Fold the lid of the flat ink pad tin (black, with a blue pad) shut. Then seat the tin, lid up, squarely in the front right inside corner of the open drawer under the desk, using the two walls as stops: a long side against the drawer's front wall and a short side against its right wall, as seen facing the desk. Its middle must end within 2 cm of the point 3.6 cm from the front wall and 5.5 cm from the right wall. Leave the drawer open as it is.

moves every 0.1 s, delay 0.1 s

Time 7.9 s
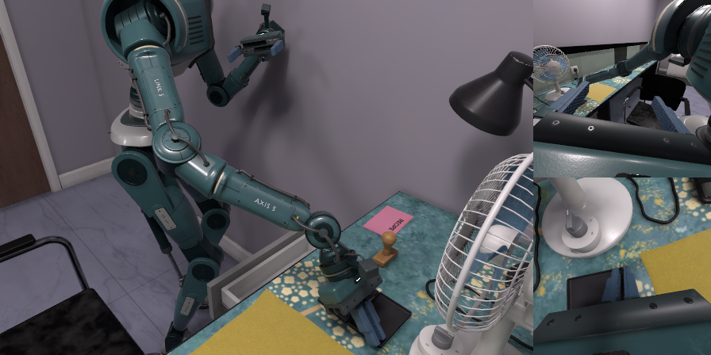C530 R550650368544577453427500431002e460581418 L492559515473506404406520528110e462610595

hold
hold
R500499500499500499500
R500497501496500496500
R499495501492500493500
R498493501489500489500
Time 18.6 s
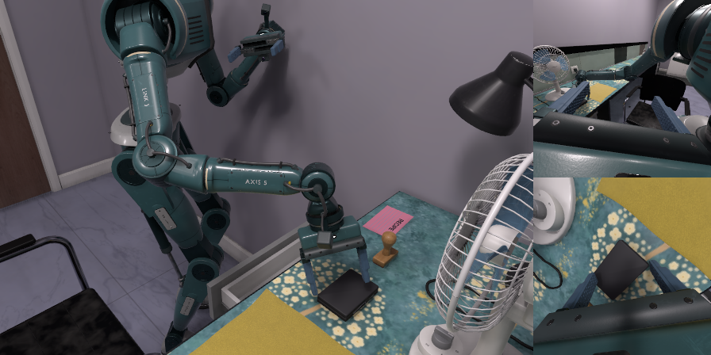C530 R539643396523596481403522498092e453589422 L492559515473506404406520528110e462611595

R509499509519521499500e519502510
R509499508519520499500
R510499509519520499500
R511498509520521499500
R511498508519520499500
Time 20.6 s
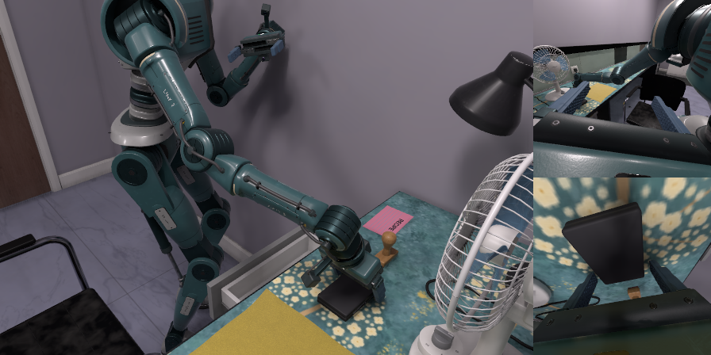C530 R549651403533590530432500574092e472586430 L492559515473506404406520528110e462610595

hold
R500500500500500500460
R500500500500500500460
R500500500500500500460
R500500500500500500460
R500500500500500500490
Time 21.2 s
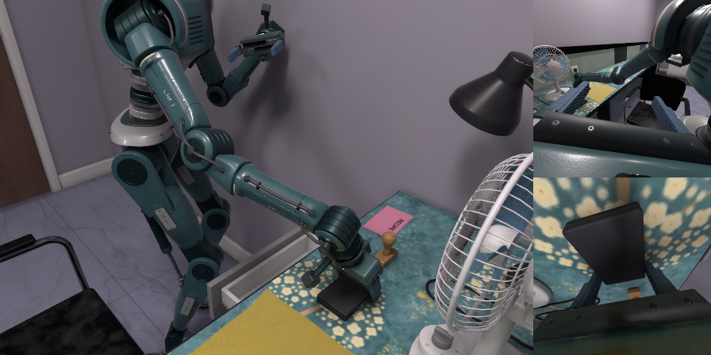C530 R549651403533590530432500574074e472586430 L492559515473506404406520528110e462610595

R500500500500500500490
R500499500500500500490
R499495500
R498490502
R494486507
R489486515
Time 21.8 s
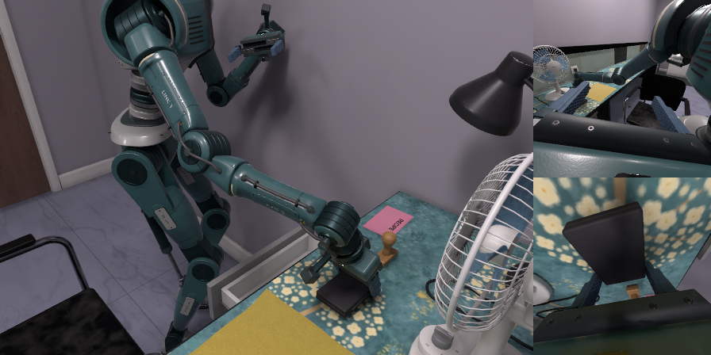C530 R548647405533590529433501574074e468589430 L492559515473506404406520528110e462610595

R481491524
R475495532500500501500
R471498536
R469501538e462522515
R468502540501499500500e462519518
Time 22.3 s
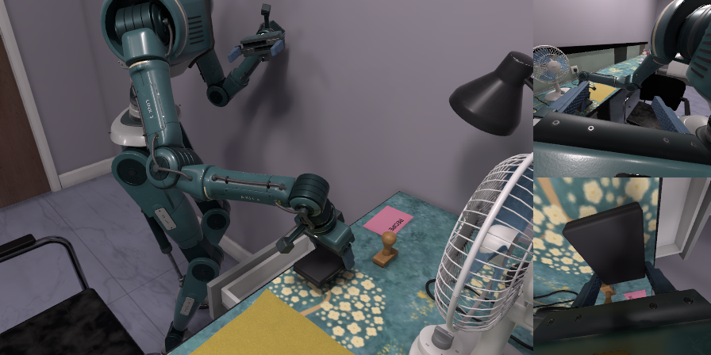C530 R535644422533590529433501574074e448601436 L492559515473506404406520528110e462611595

R468502541e463515518
R468502540500499500500e464512517
R469503539500499501500e466510518
R472507535
R475514530
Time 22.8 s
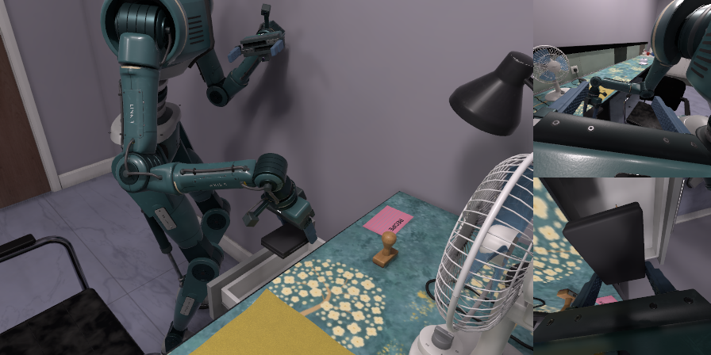C530 R518646443532590529432500574074e429607446 L492559515473506404406520528110e462610595

R481525523
R487535515
R492543509
R496547504e499505513
R497547503
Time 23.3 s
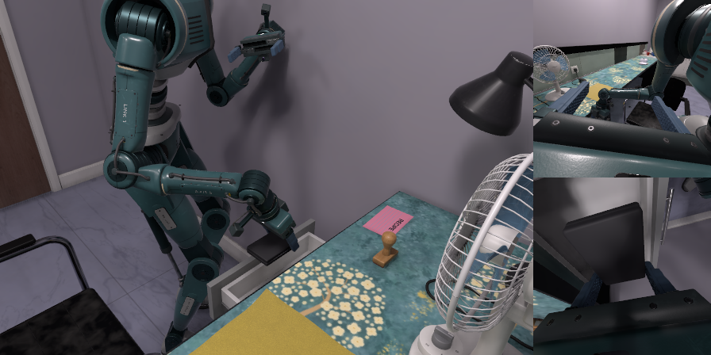C530 R512666452532590530432500573074e422610454 L492559515473506404406520528110e462610595

R497542502
R497532501
R498522501
R499511501
hold
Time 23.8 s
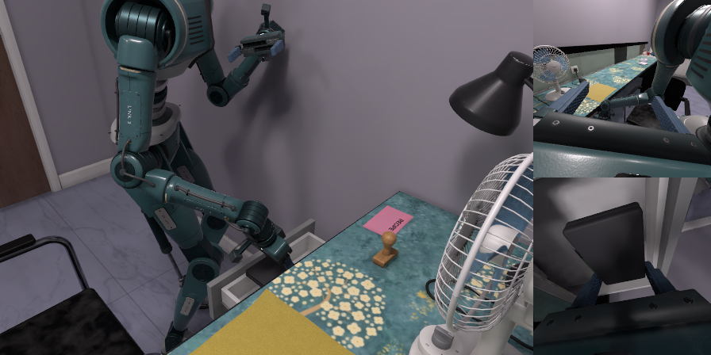C530 R511682453532590530432500573074e424611457 L492559515473506404406520528110e462610595

hold
hold
R499507500
R498517500
R497527500
R496533501
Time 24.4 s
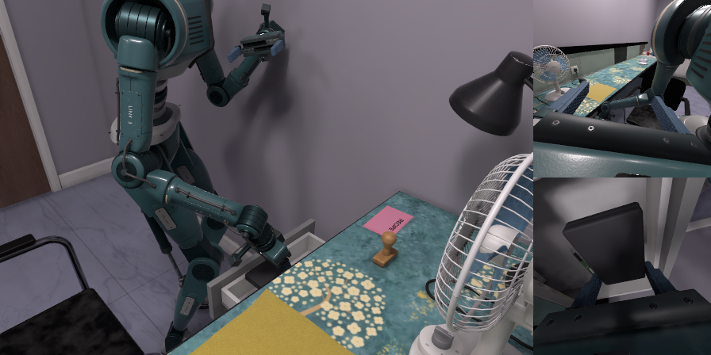C530 R510687453532590530432500573074e426611457 L492559515473506404406520528110e462611595

R495534501
R495530500
R495527499
R497522500
R498516500
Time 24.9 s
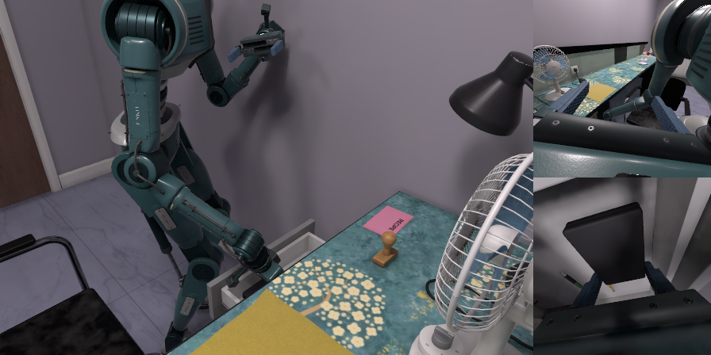C530 R508704453532590530432500573074e433612458 L492559515473506404406520528110e462611595

R498511499
R499505499
hold
hold
hold
R500502500
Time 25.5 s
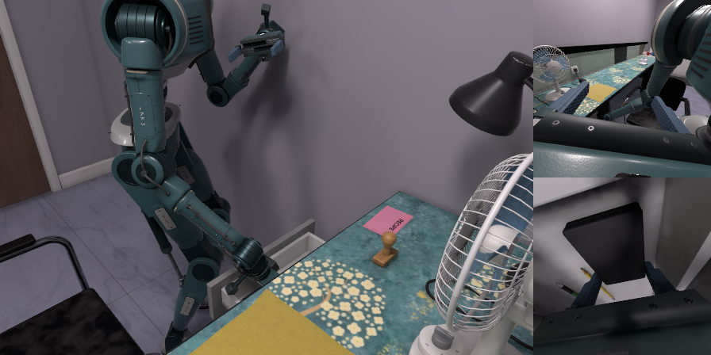C530 R507708453532590530432500573074e435612458 L492559515473506404406520528110e462611595

R500503500
R500503500
R500503500
R500503500500500499500
R500503500
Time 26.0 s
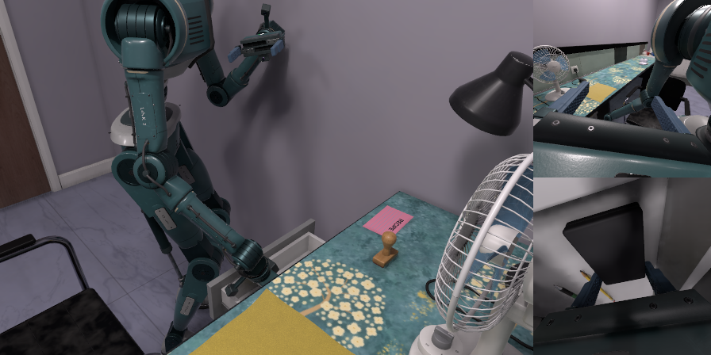C530 R507710453532590530432500573074e436612459 L492559515473506404406520528110e462611595

R500503500
R500500500
hold
hold
hold
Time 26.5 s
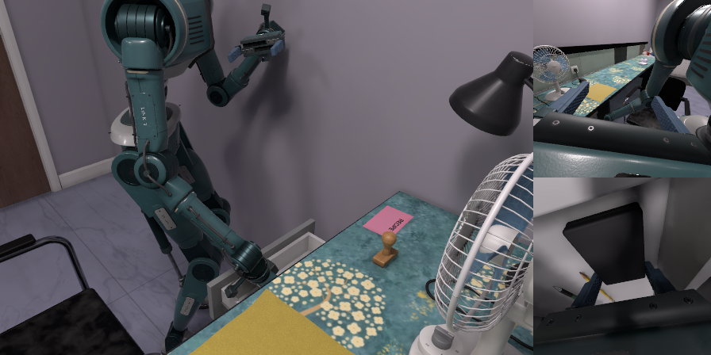C530 R507710453533590530432500573074e436612459 L492559515473506404406520528110e462611595

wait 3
R499500499
R498500498
R497500497
R498500497
R498500497
R497500497
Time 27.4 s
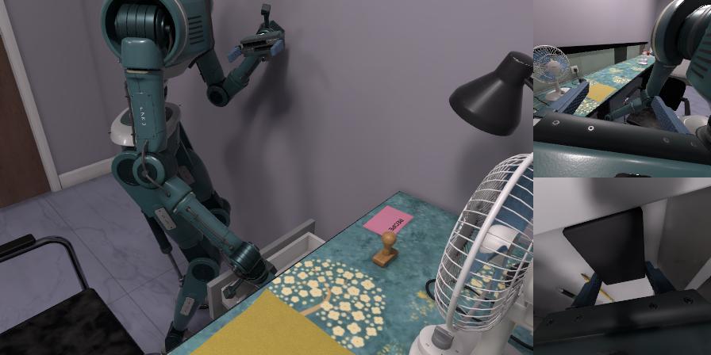C530 R506710452533590530432500573074e436612458 L492559515473506404406520528110e462611595

R497500497
R497499497
R497499497
R498500498
R498500498
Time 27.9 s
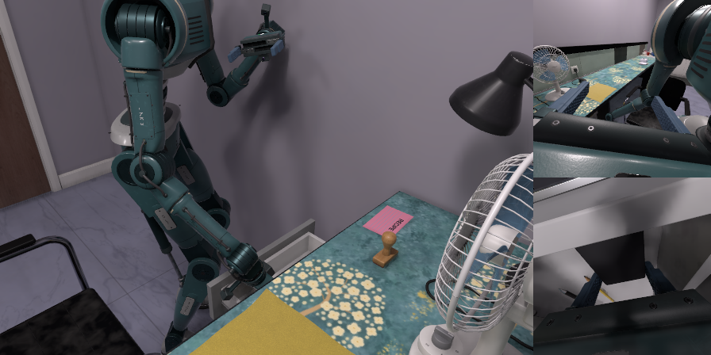C530 R504710451533590530432500573074e434612457 L492559515473506404406520528110e462611595

R498500497
R497500497
R497500498501500501500
R497499498
R498499497500500500500
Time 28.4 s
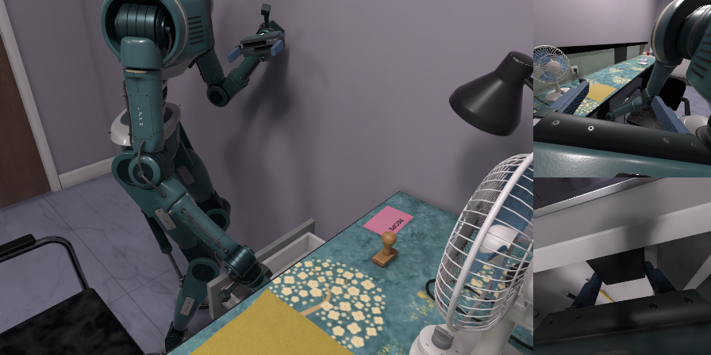C530 R503710449532590530432499573074e434612457 L492559515473506404406520528110e462611595

R497500497
R500500500
hold
hold
hold
hold
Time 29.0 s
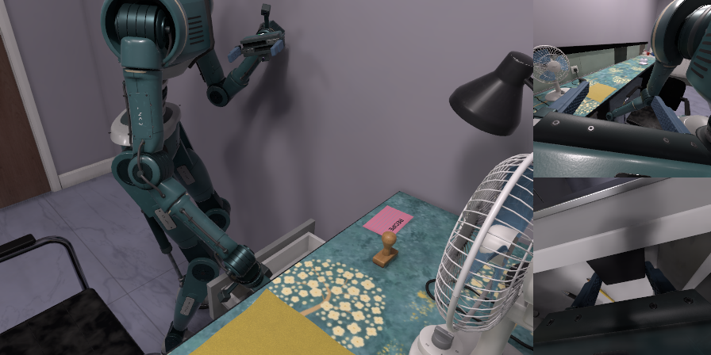C530 R503710449532590530432500573074e434612457 L492559515473506404406520528110e462611595

hold
R500501500500500500510
R500501500500500500509
R500500500
hold
R500499500
R500493500
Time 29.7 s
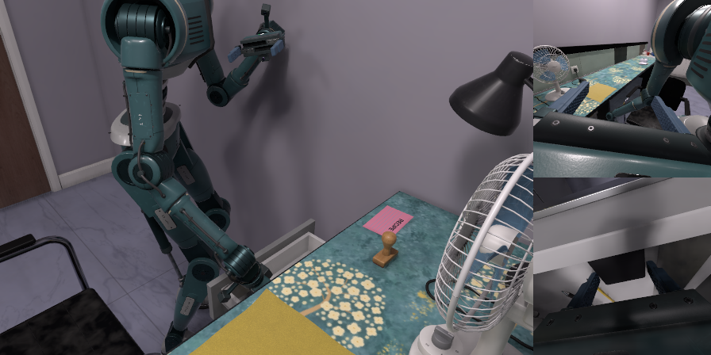C530 R503710449532590530432500573083e434612457 L492559515473506404406520528110e462611595

R500486499499500500500
R503484491493500499500
R507484482487501498500
R510487474482503496500
R513490468478503495500
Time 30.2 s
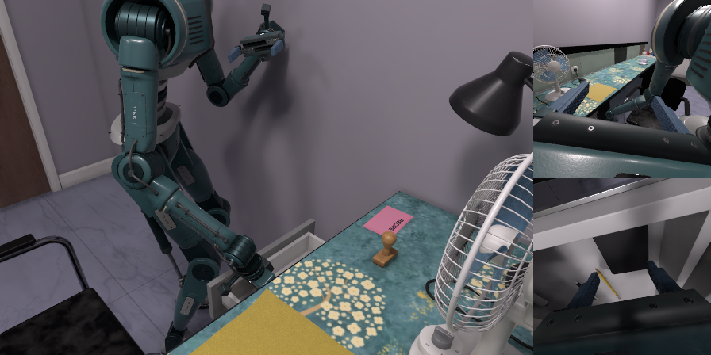C530 R505703443534592517433511573083e426611456 L492559515473506404406520528110e462611595

R514491465477503495500
R514492463477503495500
R511500470482503496500
R507509481488502498500
R502514492
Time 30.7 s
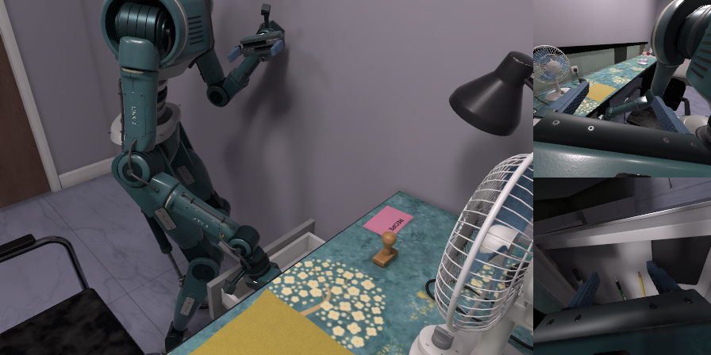C530 R511700426541589480439543566083e430612460 L492559515473506404406520528110e462611595

R497514500498500500500
R492509506
R490503510
R490501509
R492501508
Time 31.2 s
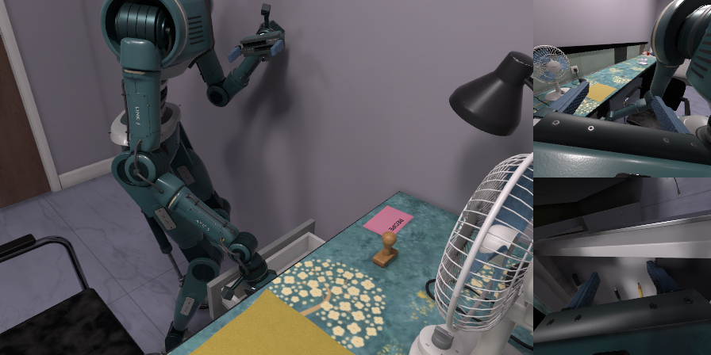C530 R508705428541588477439545565083e428613463 L492559515473506404406521528110e462610595

R496500504
R498500501
hold
hold
R500500501
R499500502
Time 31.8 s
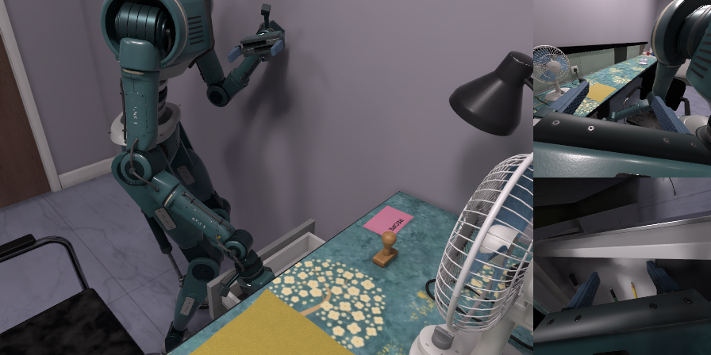C530 R507705429541588477439545565083e427613464 L492559515473506404406520528110e462611595

R498501502
R497501502
R497501502
R497500502e498501506
R497500502
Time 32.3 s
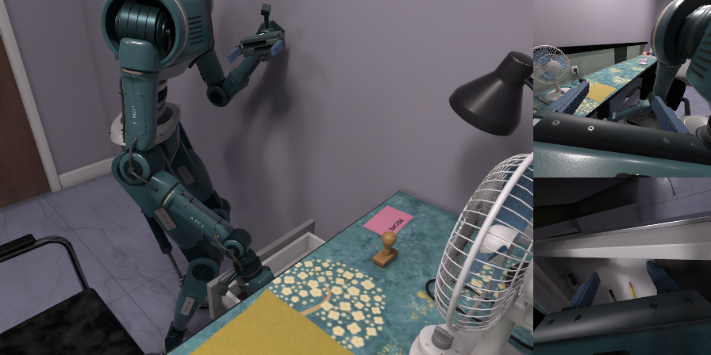C530 R506705430541588477439546565082e426613465 L492559515473506404406520528110e462611595

R500500500
hold
hold
R500500500
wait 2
R501498499
R503493498
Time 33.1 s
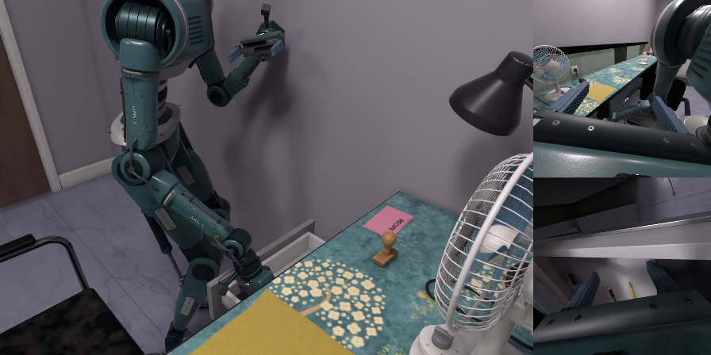C530 R506705430541588477439545565083e426613466 L492559515473506404406520528110e462611595

R503481497
R502470498
R499461504
R497455510
R495455516
